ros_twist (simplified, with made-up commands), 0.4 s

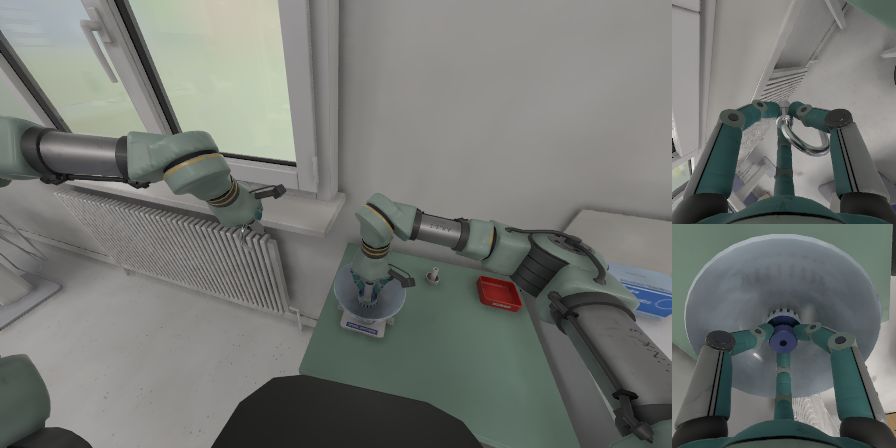R 466 1 112, 0 0 -100, -46 89 0, 25, tips 0 -21 146, 17 10 146, -18 10 146. L 487 287 280, 53 8 -85, -48 -79 -38, 14, tips 0 15 147, 12 -7 146, -14 -7 146. Base. Camera 111 18 608, 77 15 -62, 19 -98 0

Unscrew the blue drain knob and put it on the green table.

right_twist: {linear: {x: 0.000, y: -0.001, z: 0.000}, angular: {x: -0.01, y: 0.01, z: 2.01}}
right_gripper: {position: 0.010}
right_thumb: {thumb_x: 0.000, thumb_y: 0.004, thumb_z: -0.001}
right_index: {index_x: -0.002, index_y: -0.005, index_z: -0.003}
right_middle: {middle_x: 0.005, middle_y: -0.001, middle_z: -0.003}
left_twist: {linear: {x: 0.000, y: 0.000, z: 0.000}, angular: {x: 0.00, y: 0.00, z: 0.00}}
left_gripper: {position: 0.000}
left_thumb: {thumb_x: 0.000, thumb_y: 0.000, thumb_z: 0.000}
left_index: {index_x: 0.000, index_y: 0.000, index_z: 0.000}
left_middle: {middle_x: 0.000, middle_y: 0.000, middle_z: 0.000}
cmd_vel: {linear: {x: 0.000, y: 0.000}, angular: {z: 0.000}}
